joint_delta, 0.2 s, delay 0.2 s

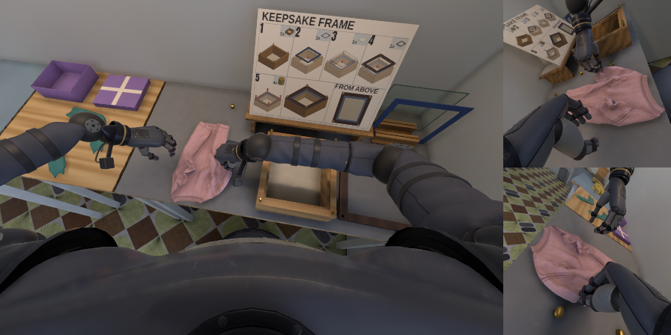R joints 46 20 -87 98 35 -48 19, 402 80 820, 1 0 -100, 42 91 1, 0, tips 14 40 126, 22 49 125, 3 50 126, -12 47 121, -28 49 110. L joints 37 71 -67 101 102 -41 -58, 427 300 862, 0 0 -100, -37 93 0, 35, tips 15 -22 124, 21 -72 125, 4 -71 125, -13 -72 122, -27 -74 109. Torso joints 780. Base. Head 0 66. Camera 110 0 1467, 41 0 -91, 0 -100 0

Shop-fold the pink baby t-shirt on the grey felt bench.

R527454505499514426517500t503520493i499493497m501494497r500500500l500500500 L450571507527555554463501t500500500i500499500m500500500r500500499l500500500 B500500500 E501500
